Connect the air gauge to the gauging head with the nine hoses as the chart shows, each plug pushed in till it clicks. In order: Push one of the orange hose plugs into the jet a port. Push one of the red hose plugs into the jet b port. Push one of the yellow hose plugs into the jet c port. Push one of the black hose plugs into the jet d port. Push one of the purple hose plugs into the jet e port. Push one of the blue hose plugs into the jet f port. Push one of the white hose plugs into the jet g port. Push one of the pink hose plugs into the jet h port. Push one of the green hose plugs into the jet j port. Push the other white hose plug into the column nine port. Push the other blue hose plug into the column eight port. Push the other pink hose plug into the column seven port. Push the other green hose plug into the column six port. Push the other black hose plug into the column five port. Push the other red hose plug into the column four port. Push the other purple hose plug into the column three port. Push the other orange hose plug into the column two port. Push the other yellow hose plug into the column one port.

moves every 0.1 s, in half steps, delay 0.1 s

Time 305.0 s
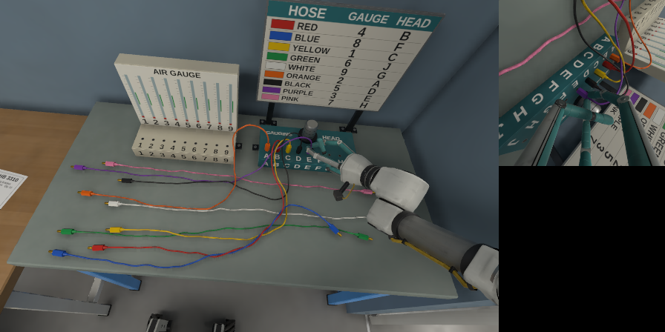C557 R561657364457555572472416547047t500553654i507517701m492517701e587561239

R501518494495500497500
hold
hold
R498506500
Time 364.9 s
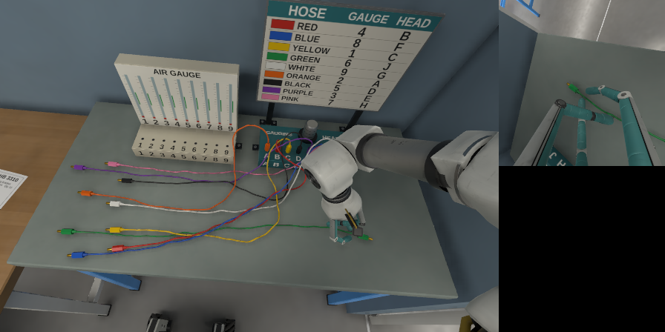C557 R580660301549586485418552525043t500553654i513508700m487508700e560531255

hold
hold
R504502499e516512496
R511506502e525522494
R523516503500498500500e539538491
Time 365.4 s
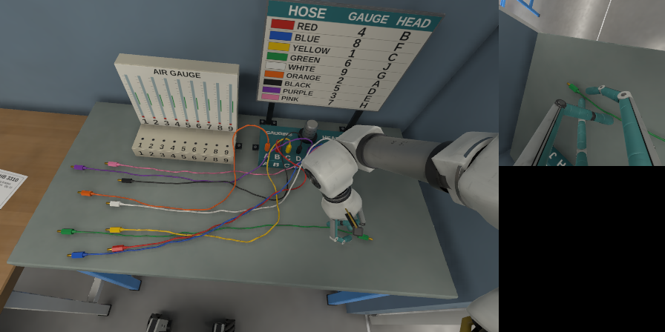C557 R580661301550586485418552525043t500553654i513508700m487508700e560531254

R534524504e547548489
R538528506e551556488
R536528506502498500500e548556487
R523530503e537548491
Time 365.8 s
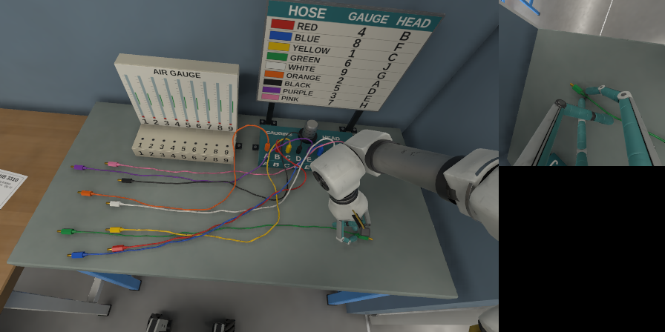C557 R586665303549586485418552524043t500553654i513508700m487508700e567538253

R513526501e526542498
R504520501
R500512500
hold
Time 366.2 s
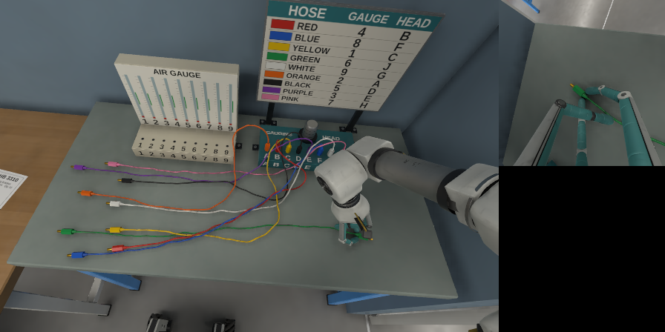C557 R589670303549586486418552524043t500553654i513507700m487507700e572545252

R498502499
Ri501503500m499503500
Ri501504500m499504500
Ri502506500m499506500
Ri501507501m498507501
Ri501508502m498507502
Ri486492497m514492497
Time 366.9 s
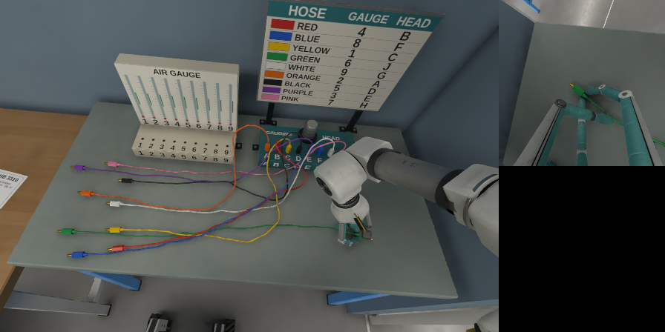C557 R589670303550586486418552524043t500553654i513508698m487508698e572545252

Ri483490496m517489496
Ri485491496
Ri487498497m512498497
Ri488501497m512501497
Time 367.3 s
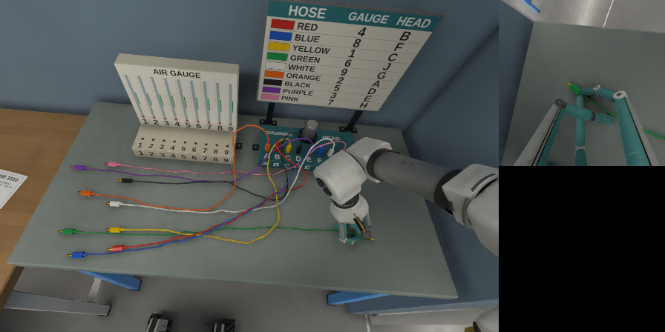C557 R589671303550586486418552524033t500553654i508500698m493500698e572546252

hold
Rm512499496
Ri488499496m512498496
hold
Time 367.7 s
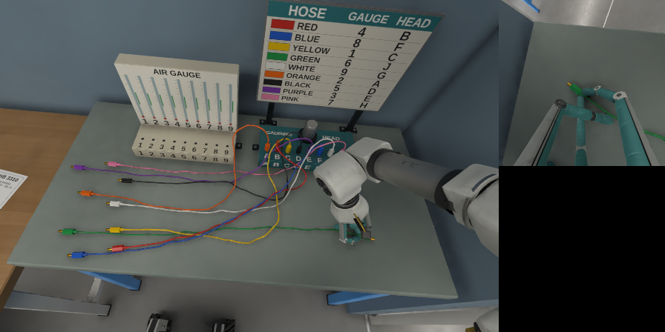C557 R589671303550586486418552524033t500553654i507502699m493502699e572545252

hold
R498490499
R499480502500502502500
R502462508502506510500
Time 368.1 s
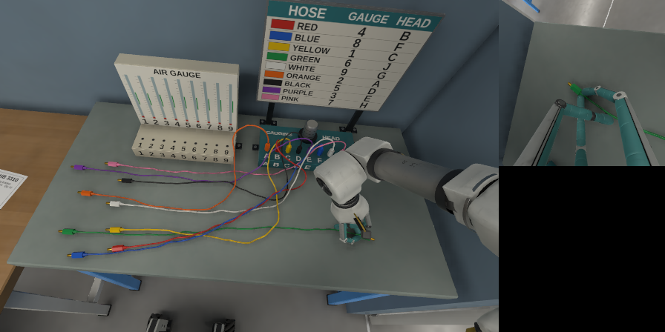C557 R589670303550586486418552524033t500553654i507502699m493502699e572545252

R506446515506510519500
R512428524512520532500
R518416533519528545500
R521414545525536556500
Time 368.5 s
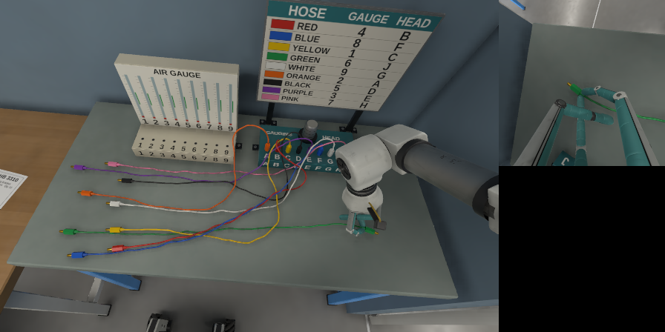C557 R590661307537592486414539533033t500553654i507502699m493502699e576544245

R524420550530538561500
R523432554533540562500
R522442559536540559500
R519452563540540557500
